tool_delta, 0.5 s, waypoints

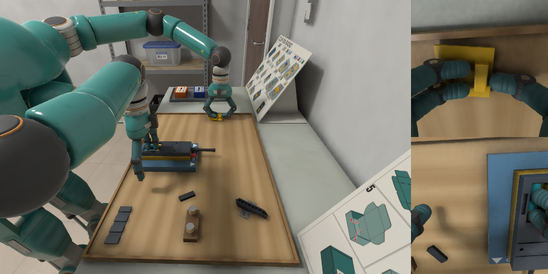R -163 365 468, 1 100 3, 3 -3 100, 103, tips 0 -60 145, 12 60 146, -12 60 146. L 50 413 799, 0 100 0, 99 0 -15, 18, tips 0 18 129, 12 -17 131, -12 -17 130. Base. Camera 430, -1 54 84, 100 2 0

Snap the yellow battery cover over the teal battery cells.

R501498513503501500498t500501501i500497502m500498502 L500501501500500500499t500499500i500499502m500500500 B500500500
